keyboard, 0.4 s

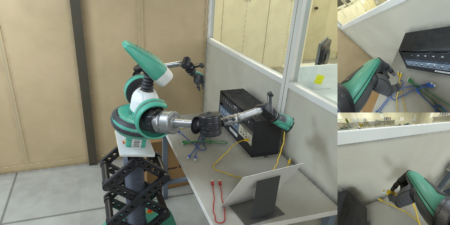R 605 735 1456, 29 77 57, 91 -4 -41, 2, tips 15 33 124, 16 56 125, 7 45 63, -10 42 56, -22 42 51. L 218 720 2009, 18 98 -13, -58 0 -81, 14, tips 15 -26 125, 15 -67 126, 7 -43 74, -10 -40 66, -21 -39 60. Base. Camera 1776, 0 41 91, 100 0 0

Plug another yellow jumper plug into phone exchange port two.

R> a20 r137 w14 e9 x2
